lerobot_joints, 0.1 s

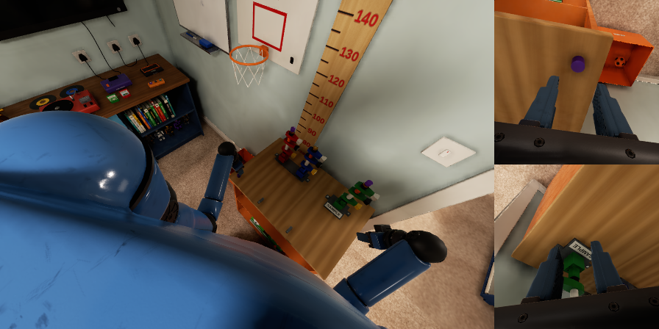R joints 26 -4 125 13 -112 -53, 401 -324 900, 23 12 -97, -54 84 -2, 36. L joints 15 1 102 7 -93 -35, 474 294 802, 20 -7 -98, 36 93 0, 44. Torso joints 682. Base. Camera 91 32 1593, 47 25 -85, 47 -88 0
{"right_j1.pos": 26.4, "right_j2.pos": -3.9, "right_j3.pos": 125.4, "right_j4.pos": 12.9, "right_j5.pos": -112.2, "right_j6.pos": -53.2, "right_grip.pos": 39, "left_j1.pos": 15.2, "left_j2.pos": 1.3, "left_j3.pos": 101.8, "left_j4.pos": 7.1, "left_j5.pos": -93.3, "left_j6.pos": -35.2, "left_grip.pos": 47, "t1.pos": 681.5, "forward.pos": 0.0, "left.pos": 0.0, "turn_left.pos": 0.0}

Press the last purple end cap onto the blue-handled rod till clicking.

{"right_j1.pos": 32.1, "right_j2.pos": -6.8, "right_j3.pos": 125.7, "right_j4.pos": 10.3, "right_j5.pos": -111.7, "right_j6.pos": -54.0, "right_grip.pos": 39, "left_j1.pos": 15.2, "left_j2.pos": 1.4, "left_j3.pos": 101.8, "left_j4.pos": 7.1, "left_j5.pos": -93.3, "left_j6.pos": -35.2, "left_grip.pos": 47, "t1.pos": 681.6, "forward.pos": 0.0, "left.pos": 0.0, "turn_left.pos": 0.0}
